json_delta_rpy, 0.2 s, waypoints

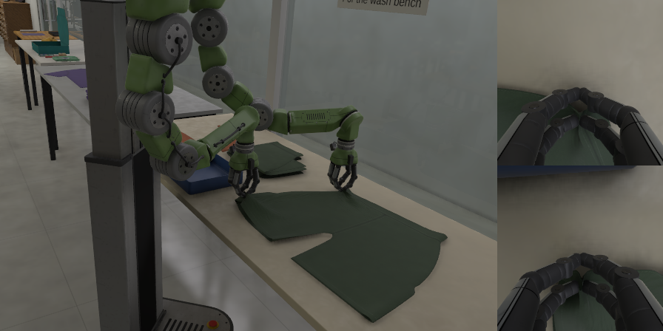R 230 130 839, 1 5 -100, 74 68 4, 0, tips 18 -4 146, 18 5 147, -18 8 145, -18 -8 145. L 552 312 829, 3 3 -100, 86 51 4, 0, tips 18 4 147, 18 -5 147, -18 -8 145, -18 7 144. Base. Camera 482 -1141 1459, -17 91 -38, 98 21 6

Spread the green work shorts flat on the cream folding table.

{"right": {"position": {"x": 2.2, "y": -1.4, "z": 14.8}, "rotation": {"roll": 1.5, "pitch": -0.2, "yaw": -0.5}, "thumb": {"thumb_x": 0.0, "thumb_y": 33.2, "thumb_z": -24.5}, "index": {"index_x": 0.0, "index_y": -46.0, "index_z": -39.9}, "middle": {"middle_x": 0.0, "middle_y": -42.5, "middle_z": -33.5}, "ring": {"ring_x": 0.0, "ring_y": 41.6, "ring_z": -32.7}}, "left": {"position": {"x": 1.9, "y": -1.1, "z": 9.9}, "rotation": {"roll": 1.0, "pitch": -0.8, "yaw": 0.0}, "thumb": {"thumb_x": 0.0, "thumb_y": -33.6, "thumb_z": -24.8}, "index": {"index_x": 0.0, "index_y": 46.9, "index_z": -40.7}, "middle": {"middle_x": 0.0, "middle_y": 42.6, "middle_z": -33.4}, "ring": {"ring_x": 0.0, "ring_y": -40.7, "ring_z": -31.9}}, "base": {"forward": -0.3, "left": -0.1, "turn_left": 0.0}}
